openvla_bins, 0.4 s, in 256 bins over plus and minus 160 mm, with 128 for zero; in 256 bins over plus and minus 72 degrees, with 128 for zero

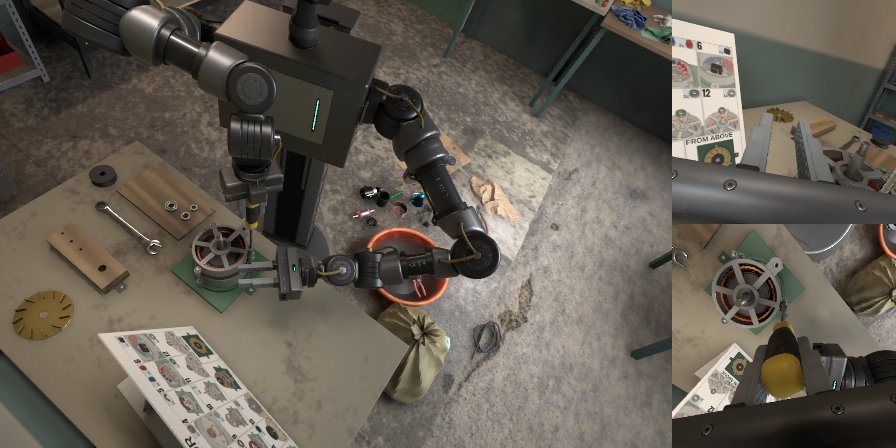R -177 -29 815, -18 56 81, 90 -23 36, 29. L -199 111 835, -97 3 -25, -16 -83 53, 24. Base. Camera 973, 18 -55 -81

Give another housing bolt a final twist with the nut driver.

129 125 124 134 109 100 0 128 128 128 128 128 128 56 128 128 128
